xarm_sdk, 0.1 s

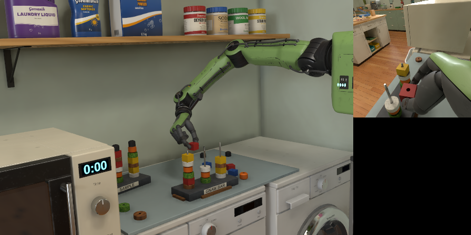R 403 -447 169, -16 59 -79, 96 28 2, 14, tips 17 26 124, 16 64 125, 7 45 63, -10 43 56. Base. Camera 1114 745 508, -47 -86 -17, -87 49 -5
arm.set_servo_cartesian([402.6, -446.8, 168.9, 178.4, -37.4, 107.5])
arm.set_gripper_position(122)
arm.move_thumb(16.6, 25.6, 123.8)
arm.move_index(15.9, 64.1, 125.1)
arm.move_middle(6.9, 44.7, 63.2)
arm.move_ring(-10.3, 43.1, 55.9)
base.move(0.0, 0.0, 0.0)

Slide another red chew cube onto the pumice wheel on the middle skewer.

arm.set_servo_cartesian([404.5, -438.5, 178.8, 178.9, -38.0, 109.1])
arm.set_gripper_position(0)
arm.move_thumb(16.6, 41.6, 119.8)
arm.move_index(17.3, 48.7, 120.3)
arm.move_middle(6.9, 44.8, 63.1)
arm.move_ring(-10.3, 43.1, 55.8)
